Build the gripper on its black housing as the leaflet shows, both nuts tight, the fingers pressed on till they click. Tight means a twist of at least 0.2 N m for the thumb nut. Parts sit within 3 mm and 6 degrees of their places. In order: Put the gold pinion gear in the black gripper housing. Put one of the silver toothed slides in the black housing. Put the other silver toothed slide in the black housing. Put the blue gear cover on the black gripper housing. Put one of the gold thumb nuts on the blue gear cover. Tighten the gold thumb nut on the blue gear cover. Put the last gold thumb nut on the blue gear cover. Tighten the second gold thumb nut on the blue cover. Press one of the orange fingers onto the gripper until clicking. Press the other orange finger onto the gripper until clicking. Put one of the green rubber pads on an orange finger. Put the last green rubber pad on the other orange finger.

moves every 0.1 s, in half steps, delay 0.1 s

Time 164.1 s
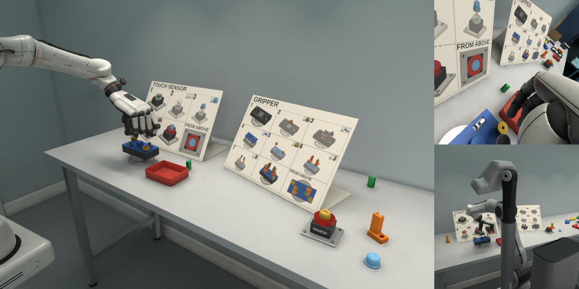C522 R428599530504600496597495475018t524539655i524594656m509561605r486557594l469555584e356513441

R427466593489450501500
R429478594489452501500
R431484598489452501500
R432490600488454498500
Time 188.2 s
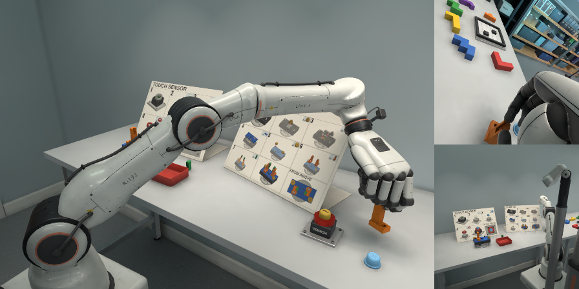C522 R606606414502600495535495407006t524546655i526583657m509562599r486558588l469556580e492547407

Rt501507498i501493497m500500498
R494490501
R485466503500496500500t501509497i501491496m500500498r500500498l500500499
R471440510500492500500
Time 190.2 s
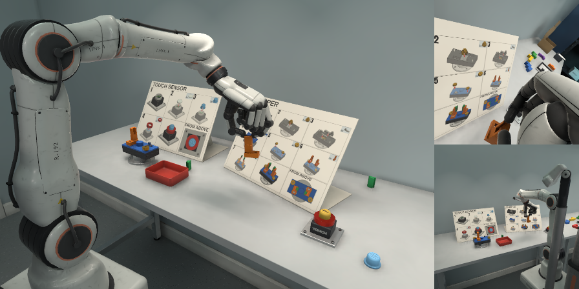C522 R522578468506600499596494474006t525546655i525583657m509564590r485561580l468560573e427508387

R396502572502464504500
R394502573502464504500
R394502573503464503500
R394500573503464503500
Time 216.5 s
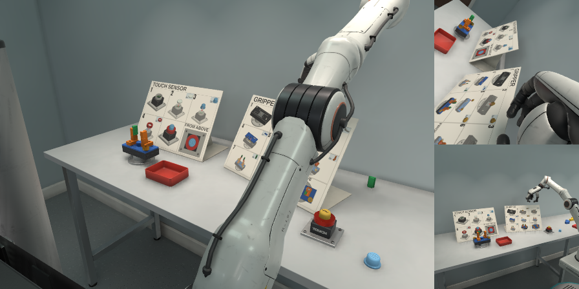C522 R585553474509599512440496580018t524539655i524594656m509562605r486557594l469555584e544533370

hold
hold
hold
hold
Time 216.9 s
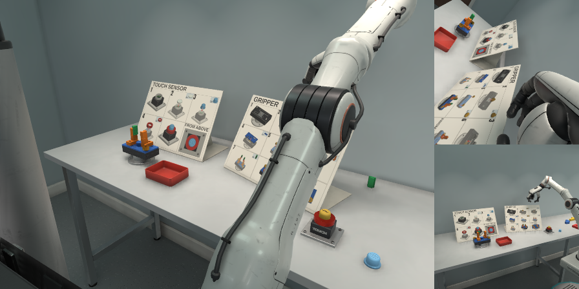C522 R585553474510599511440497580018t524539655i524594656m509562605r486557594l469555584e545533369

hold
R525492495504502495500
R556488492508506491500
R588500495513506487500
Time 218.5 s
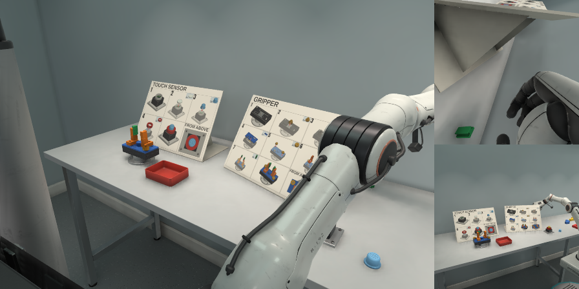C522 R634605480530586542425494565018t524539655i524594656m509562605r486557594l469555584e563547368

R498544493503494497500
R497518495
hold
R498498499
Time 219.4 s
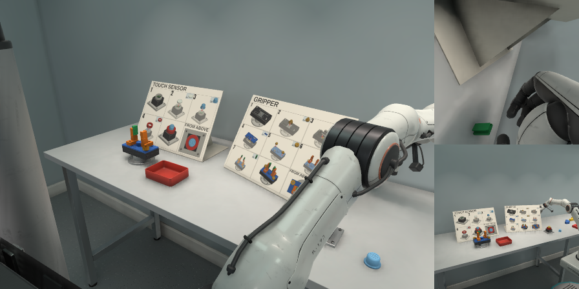C522 R634615479530585544424494564018t524539655i524594656m509562605r486557594l469555584e563548368

R500528497500504500500
R498524499
R498518499
hold
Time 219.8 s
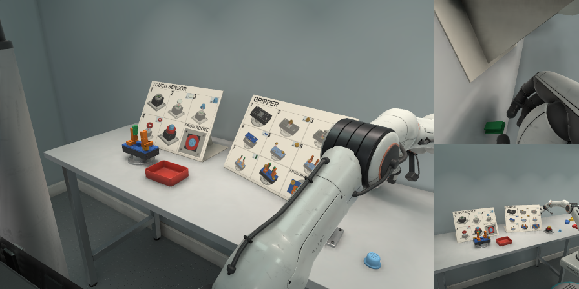C522 R634620479531585543425494566018t524539655i524594656m509562605r486557594l469555584e564548368

hold
hold
R498498499
Rt500503499i500498500
Rt500505499i500495500
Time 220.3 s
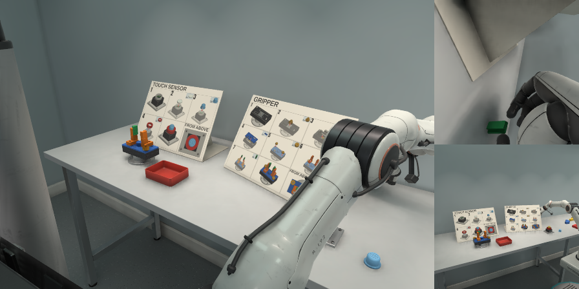C522 R634621479531585543425494566017t524539655i524594656m509562605r486557594l469555584e564548368

Rt500505500
Ri501495500
Ri501495500
Rt500502500i501495500
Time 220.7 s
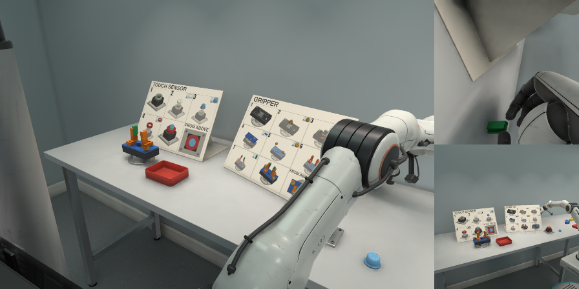C522 R634621479531585543425494566009t524544655i525588657m509561605r486557594l469555584e564548368

Rt500502500i500495500
Rt500503500i500495500
Rt500504500i500495500
Rt500500499i500501500
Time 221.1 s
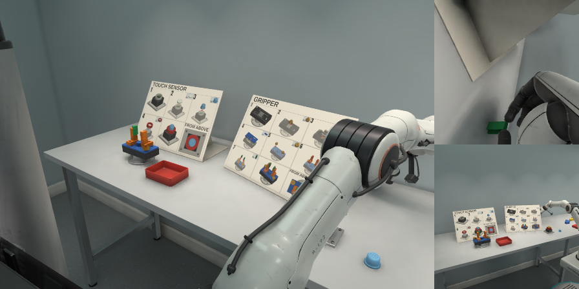C522 R634621479531585543425494566005t524547655i525584657m509561605r486557594l469555584e564548368

Rt500501498i500497498r500500499
Rt501503498i501496497m500500496r500501497l501501497
Rr500500496l501501496
Ri501496499m500500495r500500496
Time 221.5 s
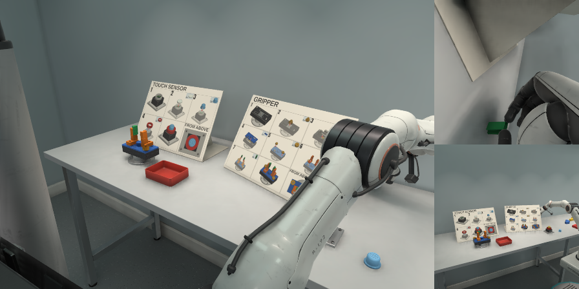C522 R634621479531585543425494566005t524546654i526584656m509562602r486557591l470556582e564548368

Rt500505499i500495499m500500495r500500496l500501497
R498492499t500506498r500500496l500501497
R498482499i501494497m500500496r500501496l501501497
R498462499t501508497i501492496m500500496r500501496l501501497
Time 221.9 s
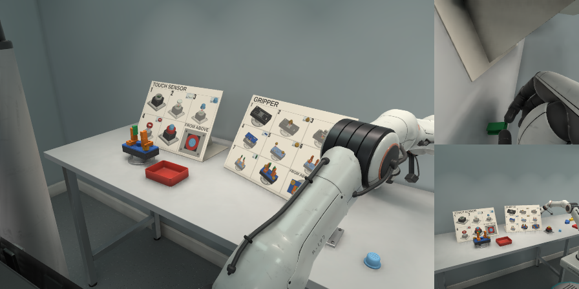C522 R634619479531585543425494566005t524547655i525583657m509562596r486557586l470557578e563548368

R498452499
R497466497m500501496r499501496l500501497
R498488499
Rm500501497r499501497l500501497
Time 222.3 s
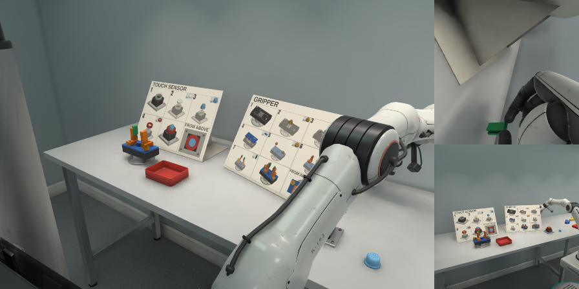C522 R634612479531585543425494566005t524547655i525583657m509563591r486558581l469559574e563546367

hold
R499494494m500501498r500502499
R502478476500498500500
R506460453500496500500
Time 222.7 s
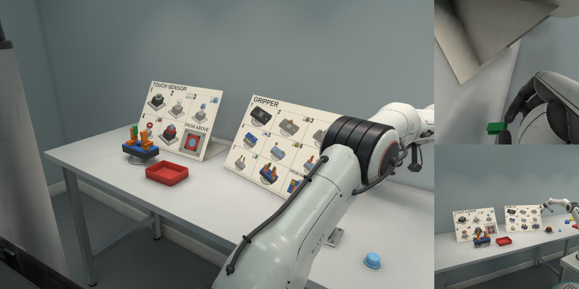C522 R634611477531585543424494565006t524547655i525583657m509564589r486560580l469559572e563545366

R508440425500496500500
R502430408499496502500
R492428397499494502500
R479434394499494502500
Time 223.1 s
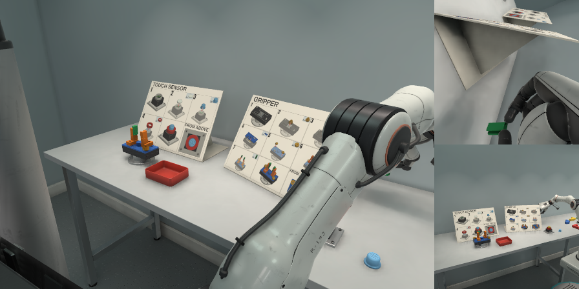C522 R635597459530584545422494562006t524547655i525583657m509564589r486560580l469559572e558534355

R459442396
R440452403497496503500
R417460415496494502500
R400470432
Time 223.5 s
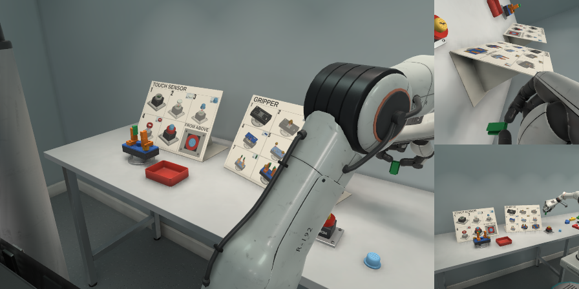C522 R623587438529584546420494560006t524547655i525583657m509564589r486560580l469559572e544519342

R385480456495496503500
R377490475495494503500
R375498494495494503500
R373502508497494503500
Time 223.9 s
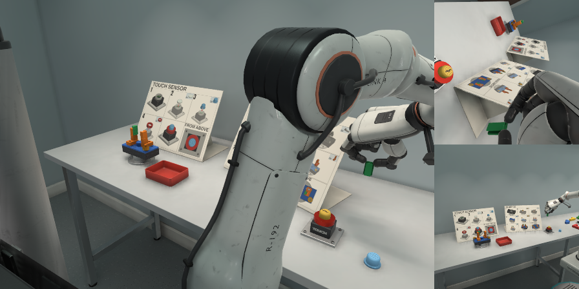C522 R597584432528585546419495558006t524547655i525583657m509564589r486560580l469559572e523510332

R376506521497494503500
R376510529497492503500
R381512536
R380516541500494503500
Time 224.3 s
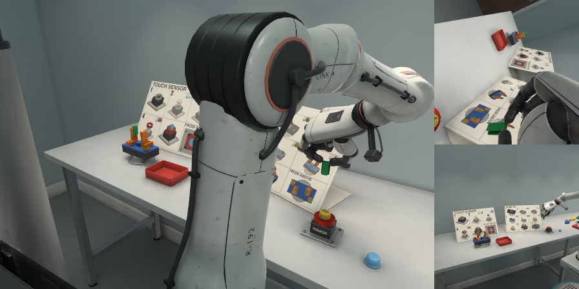C522 R571587439526585545417496555006t524547655i525583657m509564589r486560580l469559572e511508326

R382520547500492503500
R387524551500492503500
R390528554502492504500
R393532554503492503500
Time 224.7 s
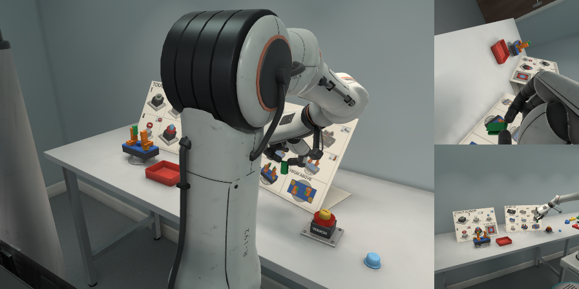C522 R546592450523586546414496551006t524547655i525583657m509564589r486560580l469559572e508507324

R394538555503492503500
R398544556503494503500
R404552553503494503500
R407558552503492503500
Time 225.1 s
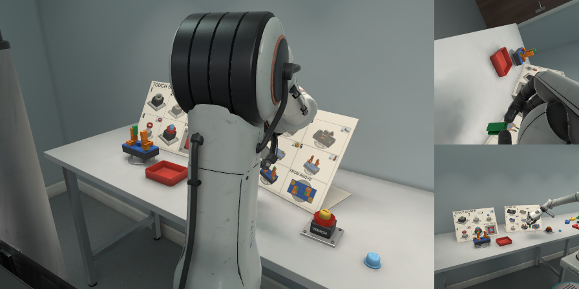C522 R524602463521586546412496548006t524547655i525583657m509564589r486560580l469559572e509508330

R422560544
R438556534504494501500t502509496i501493497r500501499
R456542521
R474528512
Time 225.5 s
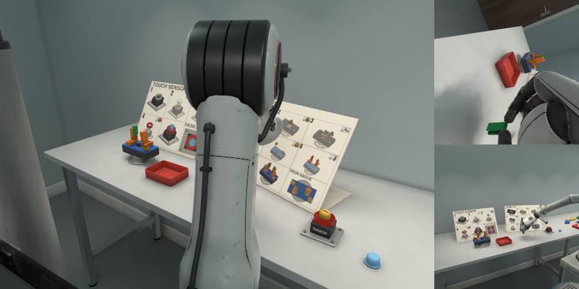C522 R510614471520586548411496545005t524547655i525583657m509564589r486561579l469559572e510510340

R488514505502498501500
R497504500502498501500
Rt501507497i501493497
Rt501505498i501495498
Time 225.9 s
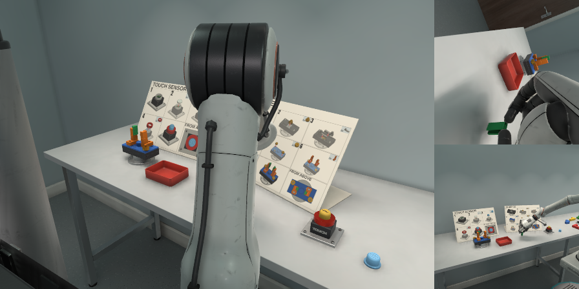C522 R509616472519586548410495544005t524547655i525583657m509564589r486561579l469559572e510510342

Rt501504498i501497498m500500502r499500501l500500501
Rm500499503r500499502l501499502
Rm500499503r500499503l501499503
Ri500496499m500500503
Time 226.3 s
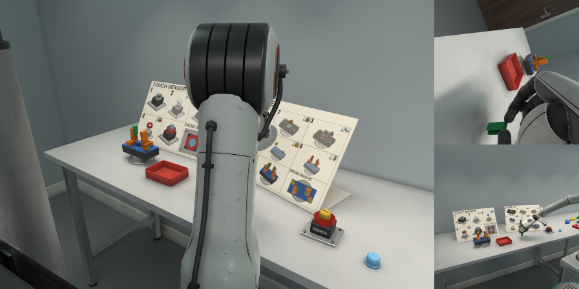C522 R509616472519586548410495544005t525547655i526583657m509563592r486560582l469558574e510510342

hold
hold
R503500497
R504504498499498502500
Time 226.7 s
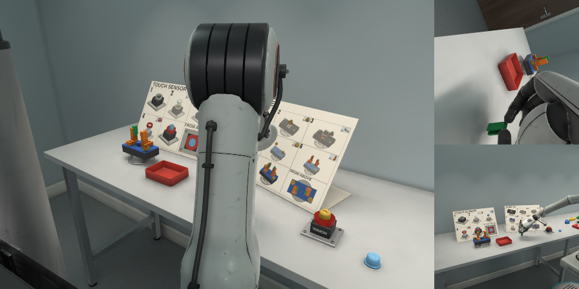C522 R509616472519585548410495544005t525547655i525583658m509563593r486560583l469558575e510510342

R503506500497496500500
R502508501497496500500
R500508500
R501506498499498502500
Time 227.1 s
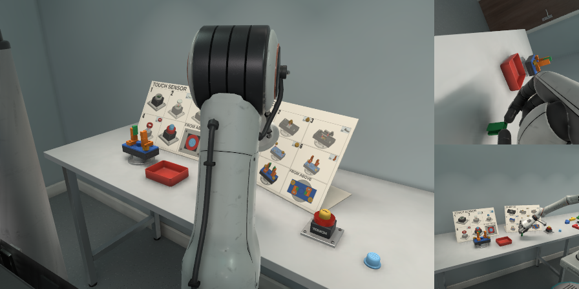C522 R509618472517586547409495542005t525547655i525583658m509563593r486560583l469558575e511511344

R501506498
R501506498
R501506498
R501506498
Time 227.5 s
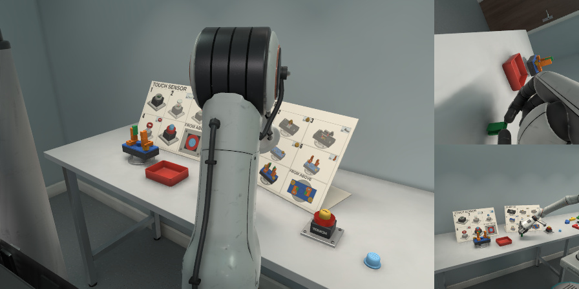C522 R509620472516587547409495541005t525547655i525583658m509563593r486560583l469558575e511511345

R500498497
Ri501495498
Rt501505498m500500499r500500499
R501498498l500500499
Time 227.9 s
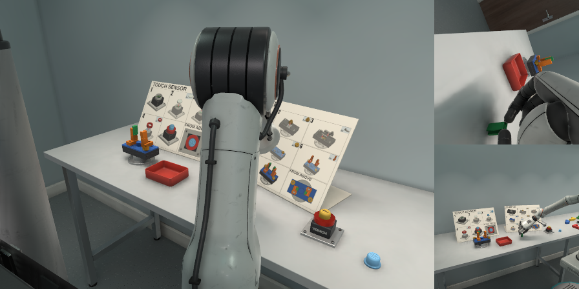C522 R509620472516587547409495541005t525547655i525583658m509563593r486560583l469558575e511511345

hold
hold
Rt500504499i500496498m500500499
Rt500502499i500498499
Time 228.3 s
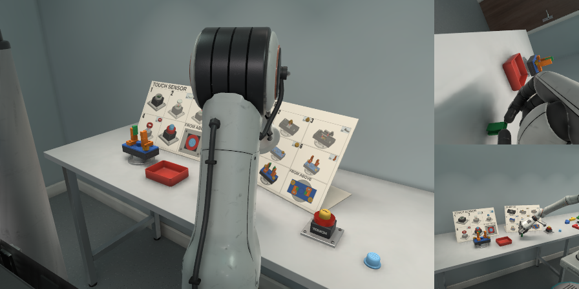C522 R509620472516587547409495541005t525547655i525583658m509563592r486560582l469558574e511511345

Rt500499500i500501500m500500501
Rm500500501
Rt500498500i500502500
Rt500496500i499506500m500499502r500499502l500499502
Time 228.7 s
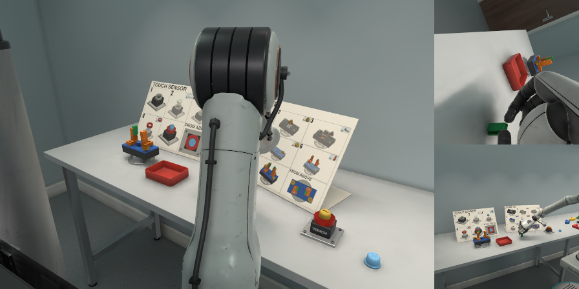C522 R509620472516587547409495541007t525546655i525585658m509563593r486560582l469558574e511511345

Rt500491500i499510499m500499507r500499503l501498505
Rt500494500m500500508r500496505l500499505
Rm500500508r500497505l500500505
Rm500500506r500498505l500501504
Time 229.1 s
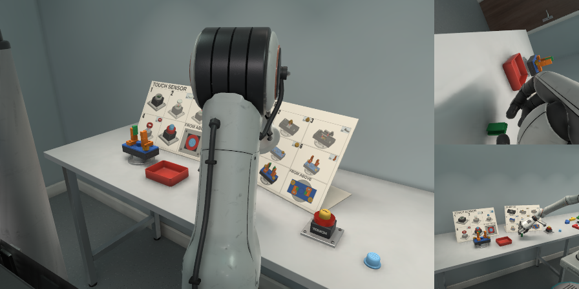C522 R509620472516587547409495541019t524539655i524594657m509562601r486556587l469557580e511511345

Rl501500502
Rr500500503l501500502
Rr500501502
R503492497r500501502l500499501
R503484497r500501502l500499501
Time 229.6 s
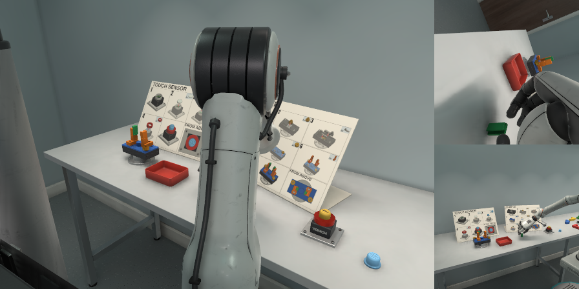C522 R509620472516587547409495541019t524538655i524595657m509562605r486556592l469557583e511511345

R500472497m500500501
R498464499500502500500l501499501
R498470499500512500500
R498484499499524502500
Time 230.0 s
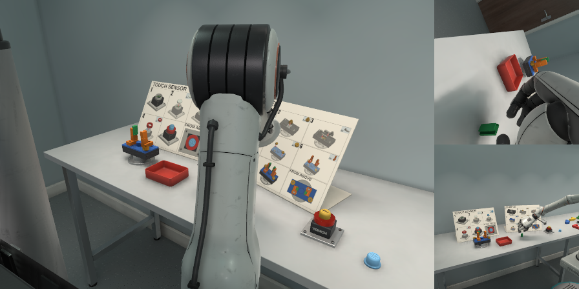C522 R509613472518587546411495544019t524538655i524595657m509562606r486557594l470555585e510510341

R495496496496534502500
R497496497496542502500
R497496495496542502500
R498494496497536503500
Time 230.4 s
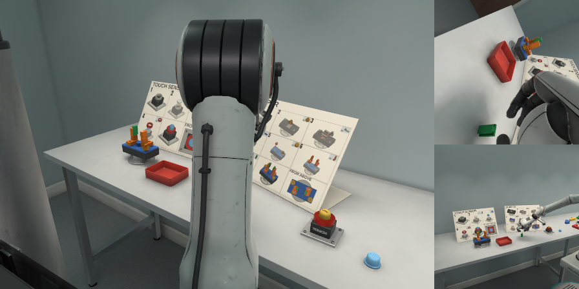C522 R509613472529589536427495568019t524538655i524595657m509562606r486557594l470555585e508509337

R497494497499530502500
R498494499499526502500
R498494499499522502500
R498496499499520502500
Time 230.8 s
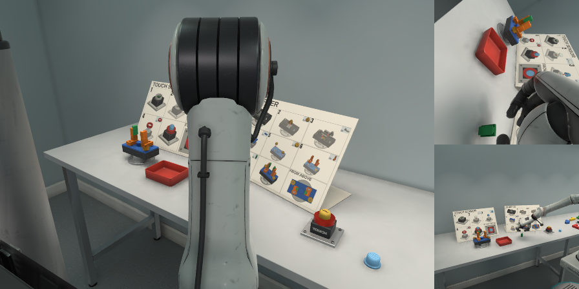C522 R509612471533590528443495582019t524538655i524595657m509562606r486557594l470555585e506509335

R498496499500520503500
R498496499500520503500
R500496497497520503500
R501498498497522503500
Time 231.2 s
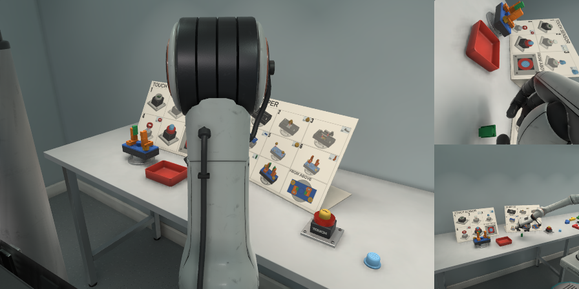C522 R508612471535591522456495590019t524538655i524595657m509562606r486557594l470555585e506509335

R501496498499526504500
R501496498499528504500
R501494498498536506500
R500494500498544506500
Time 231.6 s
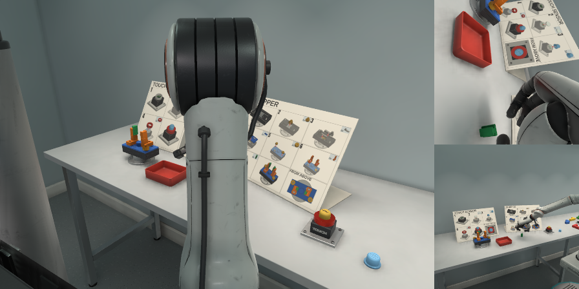C522 R508612471535593513477495597019t524538655i524595657m509562606r486557594l470555585e505509337

R502494501499550507500
R503494500499554510500
R503494497501556511500
R501496496501558511500
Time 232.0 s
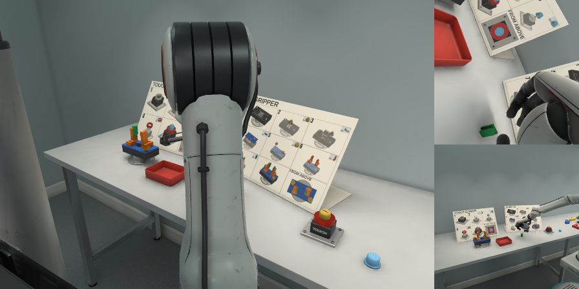C522 R509611470530595500517495598019t524538655i524595657m509562606r486557594l470555585e503510342

R503498497502558510500
R501500496502556510500
R502500494505558509500
R502498494505558509500
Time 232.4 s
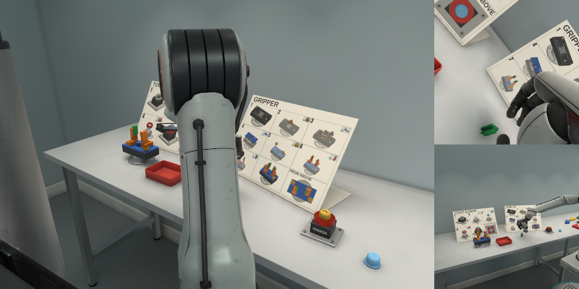C522 R509610470520598493558494581019t524538655i524595657m509562606r486557594l470555585e500512349

R502500494506558508500
R502502494505558507500
R501504493505558507500
R499504492506558505500
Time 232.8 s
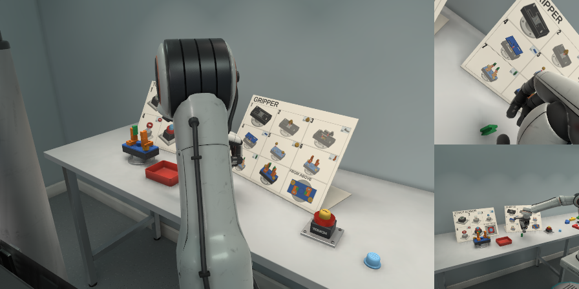C522 R509610469510599493587494548019t524538655i524595657m509562606r486557594l470555585e497516357

R501504490507558504500
R499504492506558502500
R499504492506558502500
R499506492504558501500
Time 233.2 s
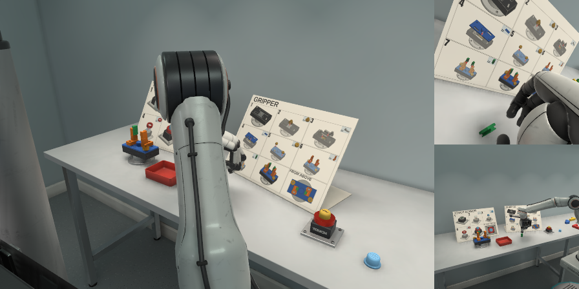C522 R508611468506600497600494506019t524538655i524595657m509562606r486557594l470555585e495520366

R501504493504556501500
R499504494502548501500
R499504494502538501500
R498504496499528502500
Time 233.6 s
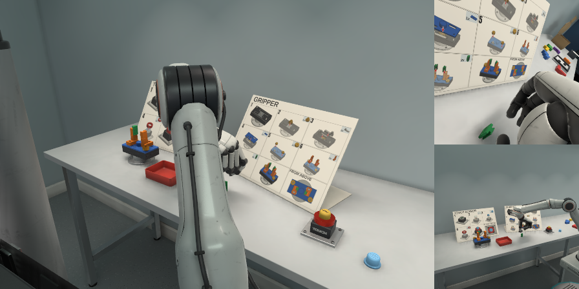C522 R508612468506600499595494469019t524538655i524595657m509562606r486557594l470555585e494526374

R498502496499516502500
R498500496499506502500
hold
hold
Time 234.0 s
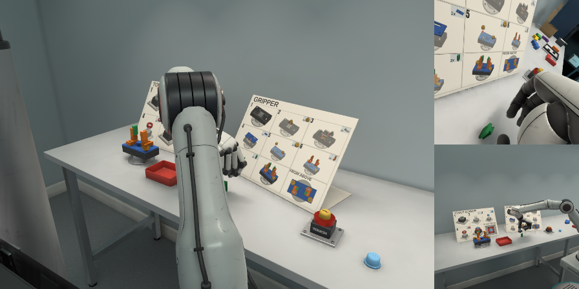C522 R508612467505600498593495462019t524538655i524595657m509562606r486557594l470555585e494528377

hold
R508508512500504500500
R515520523500510500500
R513530519500510500500
R506530508500508500500
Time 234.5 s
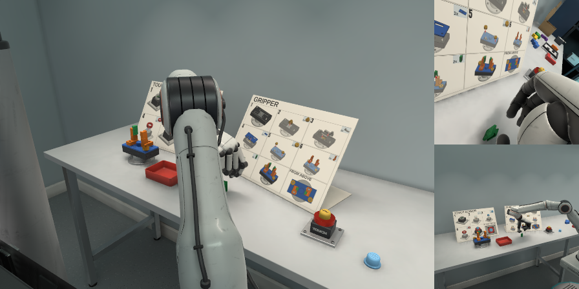C522 R510615471505600497591494458019t524538655i524595657m509562606r486557594l470555585e494533382

R500526500
R500522497
R500510497
hold
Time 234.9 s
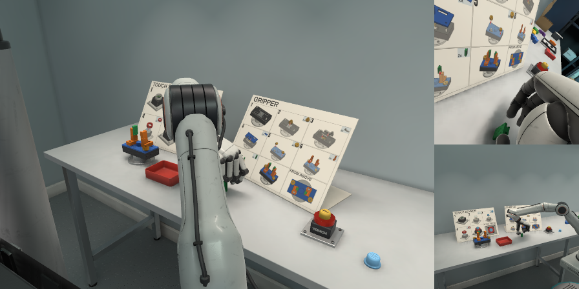C522 R510621471505600497590494456019t524538655i524595657m509562606r486557594l470555585e494535384

hold
Rt500503500i500497500
Rt500505500i501495500
Ri501495500
Rt500503500i501495500
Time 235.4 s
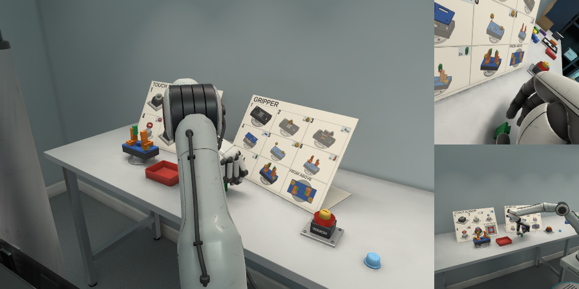C522 R510621471505600497590494456013t525542655i525591657m509562606r486557594l470555585e494535384

Ri500495500
Rt500502500i500495500
Rt500503500i500495500
Rt500503500i501495500
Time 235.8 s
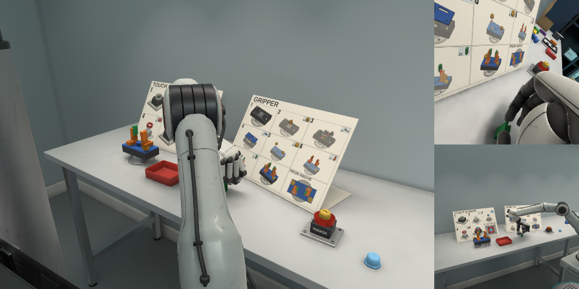C522 R510621471505600497590494456008t525545655i525585657m509562606r486557594l470555585e494535384

Rt500500499i500499499
Rt500502498i500497497m500500498r500501498l500500498
Rt501505497i501495496m500499495r500500496l501500496
Rt501506498r500500496l501501496
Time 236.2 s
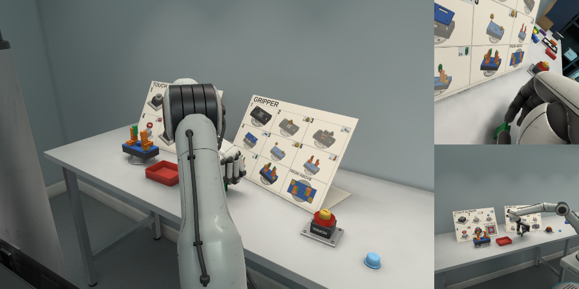C522 R510621471505600497590494456007t525545654i525583656m509562604r486557592l470555583e494535384

Rt501507498i501494498m500500495r500500496l501501496
Rt500505499i500495499m500500495r500500496l501501496
Rt500503499i500497499m500500496r499500496l500501497
R501490498m500500496r499501497l500501497
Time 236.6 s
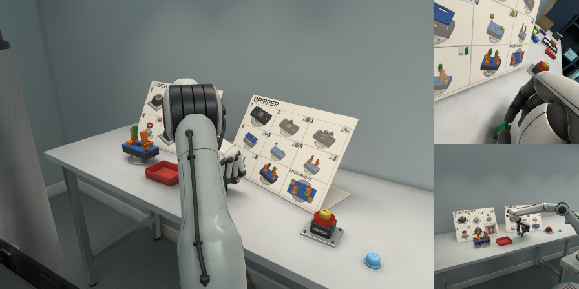C522 R510621471505600497590494456005t525546654i526583656m509562597r487557587l470557578e494535384

R501480498m500501498r499502498l500501499
R500462497
R500454497502500501500
R500466497
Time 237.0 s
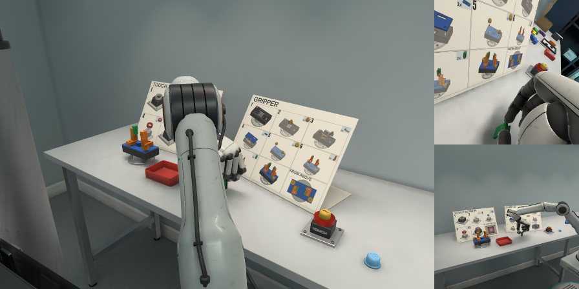C522 R510616471505600498590495456006t525546654i525583656m509562595r486558584l470558576e494533382

hold
R501500498
hold
R498494499
